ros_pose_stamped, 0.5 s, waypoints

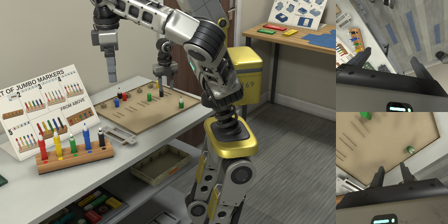R 163 -418 133, 0 0 -100, -98 -20 0, 43. L 390 259 516, 0 0 -100, 0 100 0, 110. Base. Camera 361 1324 935, -10 -88 -47, -99 14 -4
right_pose: {position: {x: 0.1632, y: -0.4185, z: 0.1332}, orientation: {x: 0.775, y: -0.632, z: 0.000, w: 0.001}}
right_gripper: {position: 0.0431}
left_pose: {position: {x: 0.3900, y: 0.2592, z: 0.5163}, orientation: {x: 0.000, y: -1.000, z: 0.000, w: 0.000}}
left_gripper: {position: 0.1100}
base: {forward: 0.0000, left: 0.0000, turn_left: 0.000}

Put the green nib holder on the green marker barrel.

right_pose: {position: {x: 0.0899, y: -0.4414, z: 0.1089}, orientation: {x: 0.792, y: -0.610, z: 0.001, w: 0.000}}
left_pose: {position: {x: 0.3896, y: 0.2592, z: 0.5166}, orientation: {x: 0.000, y: -1.000, z: 0.000, w: 0.000}}
